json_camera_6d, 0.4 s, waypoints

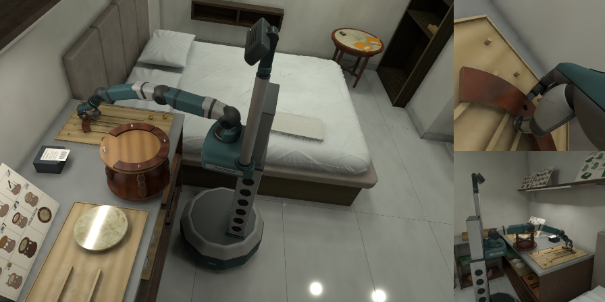R -794 -183 1811, -14 58 80, -98 -17 -5, 20, tips 15 22 124, 15 71 125, 6 44 66. Base. Camera 2048, 11 -70 -71
{"arm": {"position": [-0.794, -0.183, 1.811], "rotation": [-0.105, 0.798, -0.593, -0.985, -0.166, -0.050], "gripper": 0.020, "thumb": [0.015, 0.022, 0.124], "index": [0.015, 0.071, 0.125], "middle": [0.006, 0.044, 0.066]}, "base": [0.000, 0.000, 0.000]}

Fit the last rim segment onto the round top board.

{"arm": {"position": [-0.784, -0.206, 1.776], "rotation": [-0.102, 0.798, -0.594, -0.985, -0.163, -0.050], "gripper": 0.005, "thumb": [0.017, 0.051, 0.115], "index": [0.019, 0.043, 0.115], "middle": [0.006, 0.045, 0.063]}, "base": [0.000, 0.000, 0.001]}
